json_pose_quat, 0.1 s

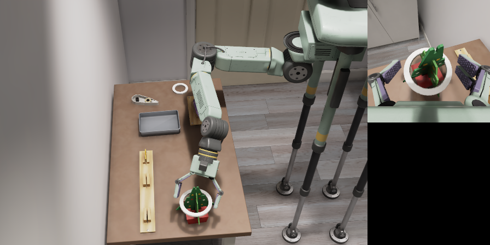R 592 561 890, 22 71 -67, 97 -22 9, 117. Base. Camera 565 1381 2108, 5 -69 -72, -100 -6 -2
{"arm": {"position": [0.592, 0.561, 0.890], "rotation": [0.222, -0.702, -0.585, -0.341], "gripper": 0.117}, "base": [0.000, 0.000, 0.000]}

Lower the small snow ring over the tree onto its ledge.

{"arm": {"position": [0.588, 0.536, 0.913], "rotation": [0.217, -0.705, -0.583, -0.340], "gripper": 0.086}}
